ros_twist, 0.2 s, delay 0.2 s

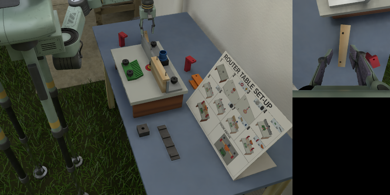R 692 299 140, 0 0 -100, -99 13 0, 48. Base. Camera 249 -1058 1030, 22 67 -71, 95 -30 1

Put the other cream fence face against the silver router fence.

twist: {linear: {x: -0.006, y: 0.012, z: -0.030}, angular: {x: -0.01, y: 0.00, z: -0.07}}
gripper: {position: 0.048}
cmd_vel: {linear: {x: 0.000, y: 0.000}, angular: {z: 0.00}}
